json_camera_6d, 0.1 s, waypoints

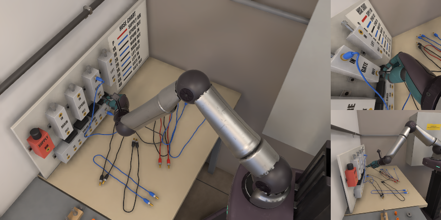R -241 -43 1388, -79 -14 60, 58 -51 63, 0, tips 10 41 124, 16 60 127, 7 44 69, -10 41 62, -21 40 56. Base. Camera 1280, 0 -59 -80
{"arm": {"position": [-0.241, -0.043, 1.388], "rotation": [-0.218, -0.846, -0.486, 0.578, -0.513, 0.635], "gripper": 0.000, "thumb": [0.010, 0.041, 0.124], "index": [0.016, 0.060, 0.127], "middle": [0.007, 0.044, 0.069], "ring": [-0.010, 0.041, 0.062], "little": [-0.021, 0.040, 0.056]}, "base": [0.000, 0.000, 0.000]}

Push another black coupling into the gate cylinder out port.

{"arm": {"position": [-0.254, -0.048, 1.389], "rotation": [-0.216, -0.844, -0.492, 0.569, -0.518, 0.638], "gripper": 0.000, "thumb": [0.016, 0.049, 0.122], "index": [0.018, 0.048, 0.123], "middle": [0.007, 0.044, 0.070], "ring": [-0.010, 0.040, 0.062], "little": [-0.021, 0.040, 0.056]}, "base": [0.000, 0.000, 0.000]}
